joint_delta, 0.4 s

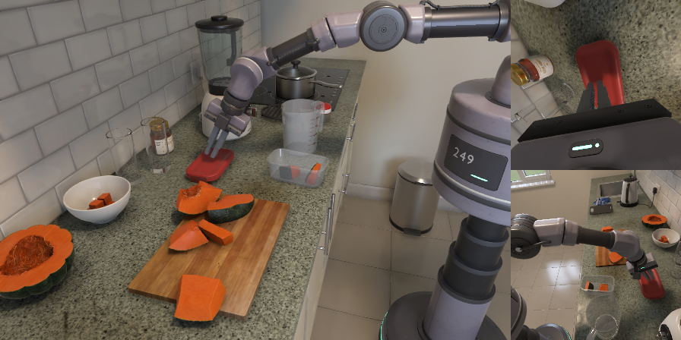R joints 35 83 32 -12 44 89, 653 -442 57, 36 -27 -89, -62 64 -45, 9. Torso joints 299. Camera 961 468 547, -38 -78 -50, -89 45 -3

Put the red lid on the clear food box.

R500502496503503492494
